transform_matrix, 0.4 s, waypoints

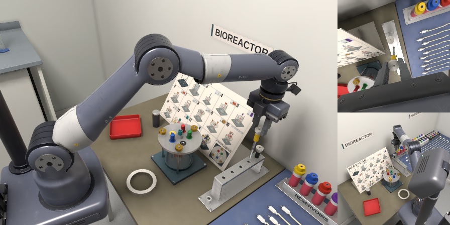R 662 -135 253, 0 1 -100, 17 -98 -1, 25. Base. Camera 132 -557 772, 35 72 -60, 91 -42 2
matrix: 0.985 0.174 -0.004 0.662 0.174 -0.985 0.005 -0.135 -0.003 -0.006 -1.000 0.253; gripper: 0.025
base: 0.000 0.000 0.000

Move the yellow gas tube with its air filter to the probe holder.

matrix: 0.985 0.173 -0.005 0.662 0.173 -0.985 0.006 -0.135 -0.004 -0.007 -1.000 0.197; gripper: 0.019
